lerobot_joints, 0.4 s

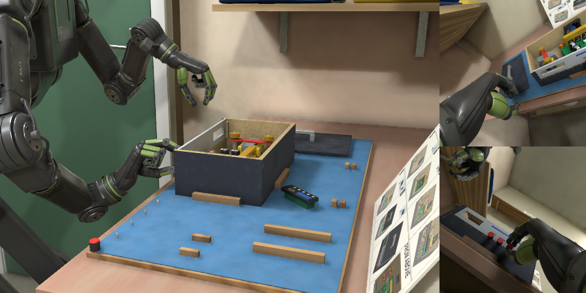R joints 10 43 -81 90 -108 -99 122, 367 -217 58, 99 -12 -3, 5 15 99, 9, tips 14 33 124, 24 57 126, 6 58 126, -10 42 58, -22 41 53. L joints 26 16 -46 129 1 -98 41, 421 40 136, 17 -3 -98, -97 17 -18, 18, tips 15 -31 124, 24 -63 126, 6 -63 125, -10 -40 66, -22 -39 59. Torso joints 427. Base. Camera 384 -1222 390, 7 95 -29, 100 -7 -1
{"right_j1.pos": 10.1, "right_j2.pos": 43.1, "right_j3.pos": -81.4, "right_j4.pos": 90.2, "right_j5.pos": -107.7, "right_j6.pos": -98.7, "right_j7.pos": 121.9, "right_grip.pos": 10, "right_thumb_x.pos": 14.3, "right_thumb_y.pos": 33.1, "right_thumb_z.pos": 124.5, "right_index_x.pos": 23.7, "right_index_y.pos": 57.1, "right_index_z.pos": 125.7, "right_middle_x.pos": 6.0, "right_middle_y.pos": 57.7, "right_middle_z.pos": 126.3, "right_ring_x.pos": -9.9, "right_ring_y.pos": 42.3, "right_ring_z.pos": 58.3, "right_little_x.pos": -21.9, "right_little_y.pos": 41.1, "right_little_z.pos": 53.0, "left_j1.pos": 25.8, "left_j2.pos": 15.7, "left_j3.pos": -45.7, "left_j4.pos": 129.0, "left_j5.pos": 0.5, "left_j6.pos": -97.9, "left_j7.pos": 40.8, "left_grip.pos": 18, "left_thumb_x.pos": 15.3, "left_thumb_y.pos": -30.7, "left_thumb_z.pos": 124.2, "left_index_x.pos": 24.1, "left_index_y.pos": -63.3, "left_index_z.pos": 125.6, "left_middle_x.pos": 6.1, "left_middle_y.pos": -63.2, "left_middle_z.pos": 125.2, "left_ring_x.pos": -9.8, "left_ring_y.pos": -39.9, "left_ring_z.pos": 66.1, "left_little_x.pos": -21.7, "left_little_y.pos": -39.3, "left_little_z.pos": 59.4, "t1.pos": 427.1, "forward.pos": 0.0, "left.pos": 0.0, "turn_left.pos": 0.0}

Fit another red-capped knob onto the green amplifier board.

{"right_j1.pos": 10.7, "right_j2.pos": 43.2, "right_j3.pos": -81.0, "right_j4.pos": 89.7, "right_j5.pos": -107.2, "right_j6.pos": -98.2, "right_j7.pos": 122.7, "right_grip.pos": 0, "right_thumb_x.pos": 15.4, "right_thumb_y.pos": 39.9, "right_thumb_z.pos": 122.7, "right_index_x.pos": 22.8, "right_index_y.pos": 53.1, "right_index_z.pos": 124.5, "right_middle_x.pos": 5.9, "right_middle_y.pos": 54.5, "right_middle_z.pos": 125.0, "right_ring_x.pos": -10.0, "right_ring_y.pos": 42.3, "right_ring_z.pos": 58.3, "right_little_x.pos": -21.3, "right_little_y.pos": 41.1, "right_little_z.pos": 52.2, "left_j1.pos": 25.8, "left_j2.pos": 15.7, "left_j3.pos": -45.7, "left_j4.pos": 129.0, "left_j5.pos": 0.5, "left_j6.pos": -97.9, "left_j7.pos": 40.8, "left_grip.pos": 18, "left_thumb_x.pos": 15.3, "left_thumb_y.pos": -30.4, "left_thumb_z.pos": 124.2, "left_index_x.pos": 24.1, "left_index_y.pos": -63.2, "left_index_z.pos": 125.6, "left_middle_x.pos": 6.1, "left_middle_y.pos": -63.3, "left_middle_z.pos": 125.2, "left_ring_x.pos": -9.9, "left_ring_y.pos": -39.9, "left_ring_z.pos": 66.2, "left_little_x.pos": -21.2, "left_little_y.pos": -39.1, "left_little_z.pos": 59.5, "t1.pos": 427.1, "forward.pos": 0.0, "left.pos": 0.0, "turn_left.pos": 0.0}
